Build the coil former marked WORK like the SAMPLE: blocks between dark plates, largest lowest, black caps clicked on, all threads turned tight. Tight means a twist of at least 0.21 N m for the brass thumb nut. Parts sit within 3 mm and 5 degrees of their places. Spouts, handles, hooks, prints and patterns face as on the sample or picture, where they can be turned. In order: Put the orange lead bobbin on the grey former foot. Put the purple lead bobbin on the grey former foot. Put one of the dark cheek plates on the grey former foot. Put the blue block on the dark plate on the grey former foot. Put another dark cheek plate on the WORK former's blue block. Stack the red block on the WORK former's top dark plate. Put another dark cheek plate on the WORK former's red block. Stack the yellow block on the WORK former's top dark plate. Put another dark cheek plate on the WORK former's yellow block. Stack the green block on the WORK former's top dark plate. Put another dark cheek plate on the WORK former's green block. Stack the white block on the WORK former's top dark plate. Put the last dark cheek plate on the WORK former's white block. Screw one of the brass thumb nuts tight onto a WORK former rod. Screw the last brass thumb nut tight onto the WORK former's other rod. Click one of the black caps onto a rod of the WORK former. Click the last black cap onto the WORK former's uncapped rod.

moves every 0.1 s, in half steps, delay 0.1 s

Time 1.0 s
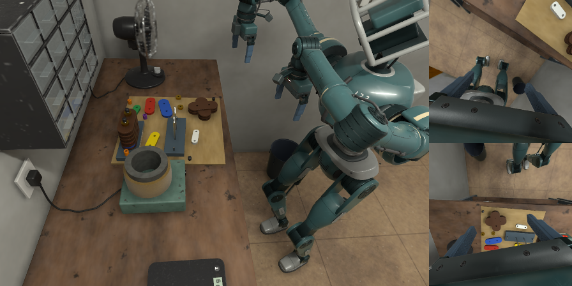C546 R535634496500600500534500406110e583592553 L571645431500600501466499594110e586597358

hold
R503506495493506496500 L503500489
R505514488479514491500 L506500471
R511526474459526480500 L510500445
R517534458439538467500 L515500421
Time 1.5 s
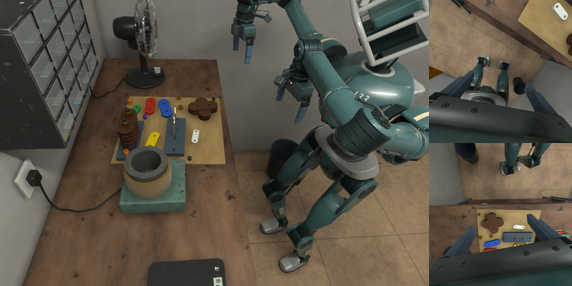C546 R537638493509597477519476405110e583599557 L573645423500600501465499594110e588598352

R519530441427544456500 L521500403
R521518428425542446500 L523500396
R523502419426534437500 L521500397e565520413
R524486414430526428500 L521500397e573520419
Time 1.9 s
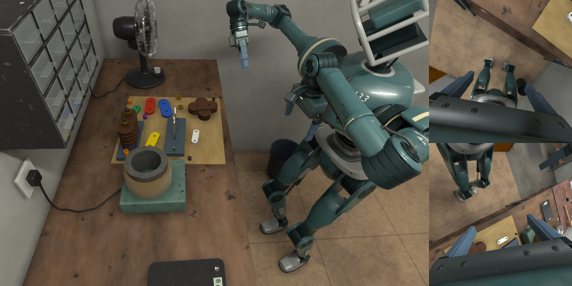C546 R541641479527567431478435428110e581627563 L577645404500600501465499594110e600603333

R525470420438516426500 L520498401e573524428
R522460430448504432500e492456494 L518498410e568526439
R520454436453498434500e476420482 L517500419e565524451
R517446441456490433500 L515500421e566524455
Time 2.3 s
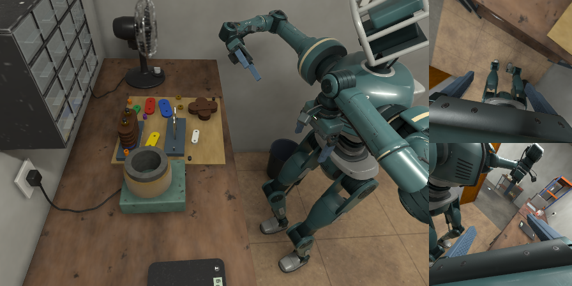C546 R546634463544515411438434458110e578622562 L581645384500600501466499594110e615608319

R518438445461482434500 L515500421
R520428447462470432500 L516500415500500500500
R527418447464456425500 L518500408
R526410453468446422500e409462399 L518500414
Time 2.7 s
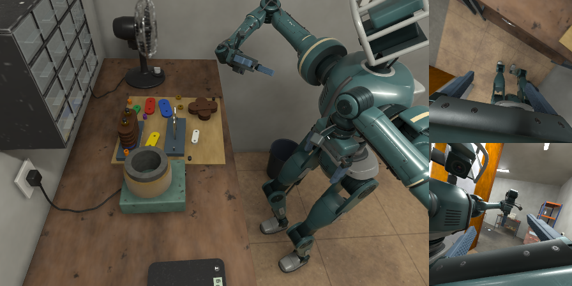C546 R550619452556465425419461457110e562608548 L585645366500600501465499594110e631615311

R523412463474436420500e419474396 L513500434
R506432484480438422500e437498414 L508500460
R477470513492450425500 L504500484
R453512538504468432500
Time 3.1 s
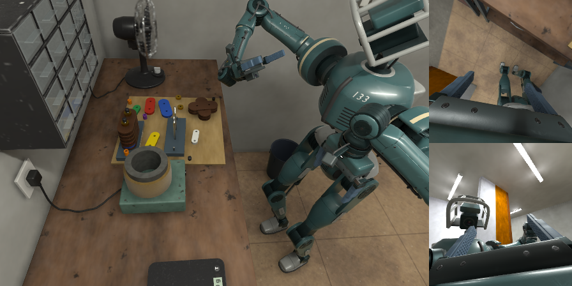C546 R550606448545422457433503426110e549607531 L587645355500600501465499594110e639618309

R444548553514490446500
R446568559522508459500 L499498502
R450578560528518465500
R461580561532522472500
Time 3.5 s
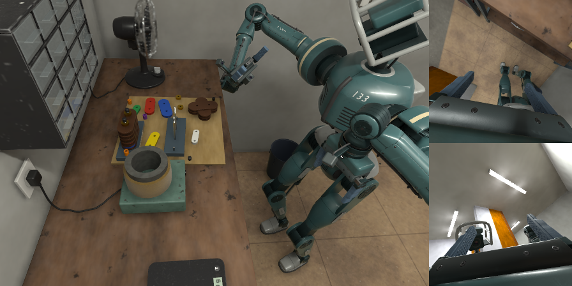C546 R539619459519419444435532431110e554615542 L587645356500600501465499594110e639618309

R472580562537524477500e582530585
R481572557538522479500e598536585
R489552543529514484500
R493536527520510488500
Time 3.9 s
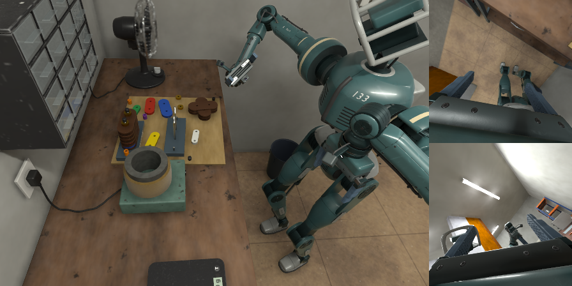C546 R535634471498435424433557453110e573623559 L587645356500600500465500594110e639618309

R494530522516508491500
R494530524517508493500
R493530527517510493500
R494542539527514486500
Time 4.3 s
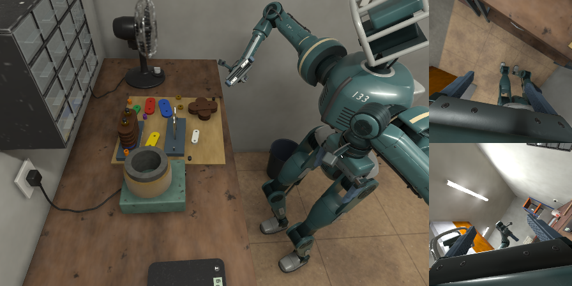C546 R534641477489445417434567465110e575615559 L587645356500600501465499594110e639618309

R496560561542518478500
R499568579555522474500e497382445
R502568589562524470500e498386432
R506562596570526468500
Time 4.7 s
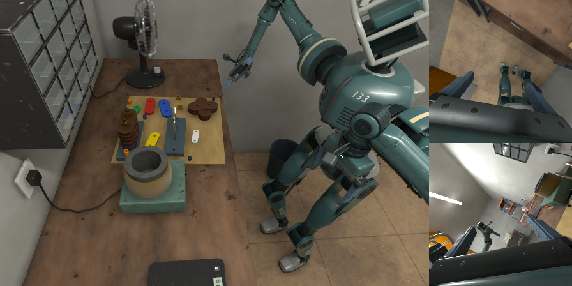C546 R534654493469484406446584503110e575591548 L587645356500600500465500594110e639618309

R510556601578526466500e533398431
R509540593574522467500e556414447
R506522573561516475500e559434459
R501512556550512480500e562450470
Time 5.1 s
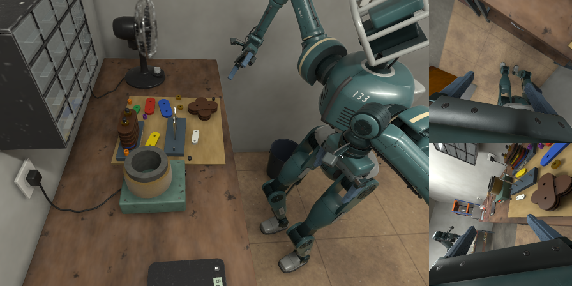C546 R536663513457544421471576558110e584573536 L587645356500600500465500594110e639618309

R501510549546510479500e598468502
R500504544547508481500e630492534
R492496538548508487500e628510543
R484490533551508488500e596518533
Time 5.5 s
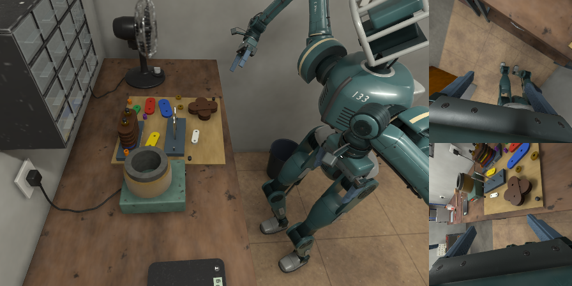C546 R535663522459570441482558580110e608570540 L587645356500600500465499594110e639618309

R481490530551510488500e562516520
R475488523551510490500e526508505
R459484503553508496500e491494490
R444480485556506499500e461482480
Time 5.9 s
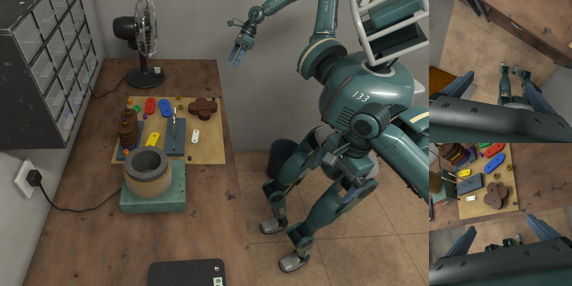C546 R529660525461588474490525596110e615572542 L587645356500600500465500594110e639618309

R447484473546504502500e450480477
R458490474530502504500e457486481
R477496484516502504500e474494489
R492500494
